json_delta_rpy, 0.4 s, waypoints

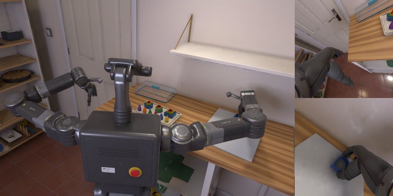R 522 -655 30, 0 0 -100, 87 -49 0, 57, tips 15 9 125, 24 81 125, 6 81 126, -10 41 66, -22 39 60. L 446 270 136, 0 0 -100, -100 0 0, 96, tips 15 12 123, 21 -106 124, 4 -106 125, -13 -107 122, -28 -104 102. Base. Camera -617 -131 758, 87 5 -49, 8 -100 2

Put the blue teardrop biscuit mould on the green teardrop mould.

{"right": {"position": {"x": -0.3, "y": -0.6, "z": 0.2}, "rotation": {"roll": 0.0, "pitch": 0.0, "yaw": -0.9}, "grip": 0.40, "thumb": {"thumb_x": 1.0, "thumb_y": 15.1, "thumb_z": -1.0}, "index": {"index_x": -1.3, "index_y": -7.9, "index_z": -0.6}, "middle": {"middle_x": 0.0, "middle_y": -7.9, "middle_z": -1.5}, "ring": {"ring_x": 0.1, "ring_y": -0.1, "ring_z": -4.7}, "little": {"little_x": 1.5, "little_y": 1.1, "little_z": -4.7}}, "left": {"position": {"x": -0.1, "y": -0.3, "z": 0.3}, "rotation": {"roll": 0.1, "pitch": 0.2, "yaw": 0.0}}, "base": {"forward": -0.1, "left": -0.2, "turn_left": 0.0}}
